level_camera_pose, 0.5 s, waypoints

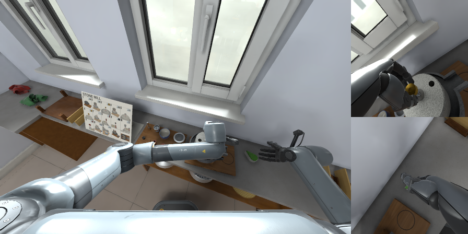R 455 602 278, -64 58 50, 68 73 1, 9, tips 71 87 86, 30 109 119, 6 116 126, -18 110 120. L 187 560 330, 0 100 -1, -26 -1 -97, 25, tips 17 -25 124, 25 -67 125, 6 -66 125, -14 -43 56. Base. Head 0 50. Camera 782, 0 77 64, 100 0 0
R614651320436558550568573501009t500500500i500500500m500500500r500500500 L547640332500600499474499403025t500500500i500500500m500500500r500500500 B500500500 E500500

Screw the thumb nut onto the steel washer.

Ri500499500 L547642333500600500474500403010t501489498i500506498m500504499 E501500
